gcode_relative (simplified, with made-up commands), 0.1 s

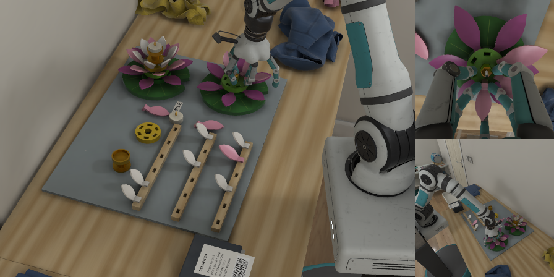R 334 -458 74, 9 -4 -100, -87 -48 -6, 73, tips 0 -37 147, 35 -12 147, 7 12 147, -49 67 147, -13 -5 146. Base. Camera 429 962 1246, 0 -71 -71, -100 -3 3

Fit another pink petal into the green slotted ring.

G91 G1 X0.4 Y-0.5 Z-0.3 A0.0 B0.0 C0.0 S70.8
